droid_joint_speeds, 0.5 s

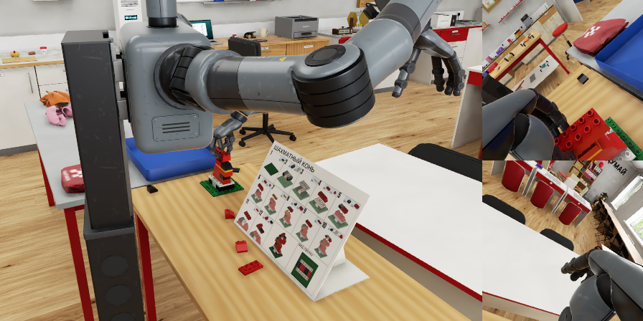R joints 61 85 -34 105 -100 80 -144, 553 -243 534, 1 0 -100, 100 0 1, 96, tips 17 -13 122, 29 106 123, 6 107 125, -18 107 121. L joints 43 91 -88 92 -73 79 11, 292 431 147, 0 -2 -100, 99 16 0, 25, tips 16 -24 123, 25 -66 125, 6 -65 125, -14 -42 56. Torso joints 768. Base. Camera -75 -977 760, 27 87 -40, 96 -30 0

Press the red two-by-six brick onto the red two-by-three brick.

[0.00, 0.00, 0.00, 0.00, 0.00, 0.00, 0.00, 0.00, 0.000, 0.000, 0.000, 0.000, 0.000, 0.000, 0.000, 0.000, 0.000, 0.000, 0.000, 0.000, -0.02, -0.05, -0.01, -0.05, -0.01, -0.02, -0.01, 0.89, 0.000, 0.000, 0.000, 0.000, 0.000, 0.000, 0.000, 0.000, 0.000, 0.000, 0.000, 0.000, 0.000, 0.000, 0.000, 0.000]
